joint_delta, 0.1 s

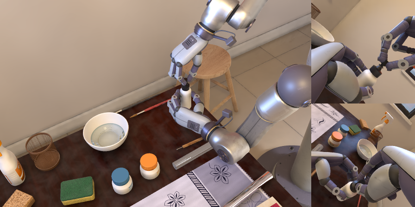R joints -42 56 77 -45 30 39, 587 178 179, 3 -4 -100, 85 53 0, 4, tips 18 43 135, 24 65 137, 5 63 136, -11 28 70. L joints 23 54 114 -70 -73 79, 590 182 112, 15 -99 -6, -98 -14 -12, 30, tips 17 -28 136, 25 -76 138, 5 -74 138, -14 -72 133. Camera 531 990 901, 14 -69 -71, -99 -12 -7

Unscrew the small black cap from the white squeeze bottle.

R515511419728518154496t499507498i500496499m500499500r500500499 L500500500500499498485t499470490i501515496m500513495r498503500
